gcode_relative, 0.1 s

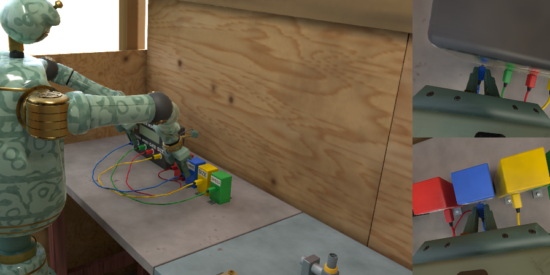R 603 -20 59, 41 0 -91, 1 -100 0, 14. L 595 365 59, 41 0 -91, 1 -100 0, 14. Base. Camera -307 -1327 752, 57 75 -33, 81 -59 6

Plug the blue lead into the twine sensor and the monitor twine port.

T1 G91 G1 X0.0 Y0.0 Z0.0 A0.0 B0.0 C0.0 S0.0
T2 G91 G1 X0.7 Y0.8 Z0.0 A0.0 B0.0 C0.0 S0.0
